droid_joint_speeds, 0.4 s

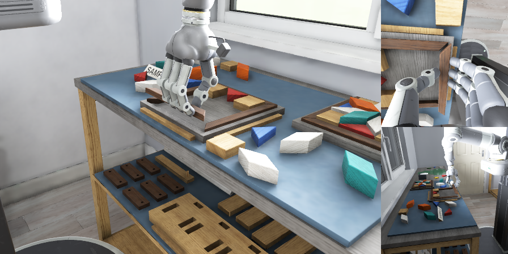R joints -21 72 -66 127 63 71 63, 369 -239 81, -8 2 -100, -100 2 8, 19, tips 0 -23 176, 30 20 178, 0 19 178, -30 20 178. Torso joints 860. Base. Camera -117 -844 375, 57 71 -42, 78 -63 0

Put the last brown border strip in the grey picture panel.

[0.03, 0.08, 0.09, -0.04, 0.12, -0.04, -0.01, 0.97, 0.000, 0.000, 0.000, 0.000, 0.000, 0.000, 0.000, 0.000, 0.000, 0.000, 0.000, 0.000, 0.000, 0.000, 0.000, 0.000]
